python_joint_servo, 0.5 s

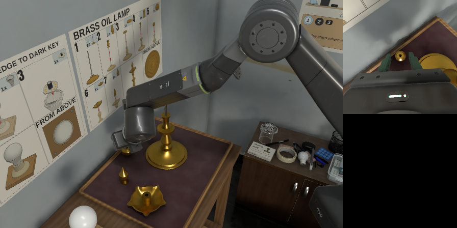R joints 26 60 60 136 -38 73, 682 -360 62, 22 -58 -78, -93 -36 0, 50. Torso joints 415. Camera 615 351 693, -9 -80 -59, -99 11 0
arm.servo_j([0.456, 1.055, 1.042, 2.374, -0.661, 1.278])
arm.gripper.move(0.050)
torso.move(0.415)

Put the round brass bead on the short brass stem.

arm.servo_j([0.458, 1.071, 1.034, 2.361, -0.654, 1.288])
